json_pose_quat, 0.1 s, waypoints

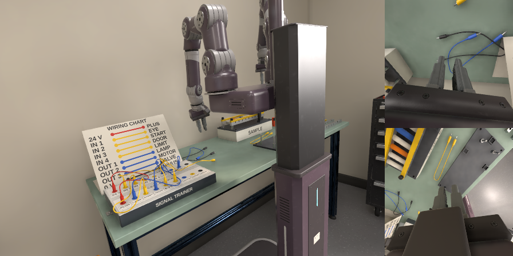R 300 -400 1179, 1 0 -100, -70 -71 -1, 13. L 346 86 989, 18 -23 -96, 34 93 -17, 19. Base. Camera -533 727 1240, 82 -54 -22, -57 -82 -12
{"right": {"position": [0.300, -0.400, 1.179], "rotation": [0.002, -0.925, 0.380, -0.003], "gripper": 0.013}, "left": {"position": [0.346, 0.086, 0.989], "rotation": [0.108, 0.161, 0.976, -0.103], "gripper": 0.019}, "base": [0.000, 0.000, 0.000]}

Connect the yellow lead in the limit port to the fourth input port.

{"right": {"position": [0.298, -0.398, 1.180], "rotation": [-0.001, -0.925, 0.379, -0.004]}, "left": {"position": [0.344, 0.088, 0.989], "rotation": [0.107, 0.159, 0.976, -0.102]}, "base": [-0.071, 0.071, 0.001]}
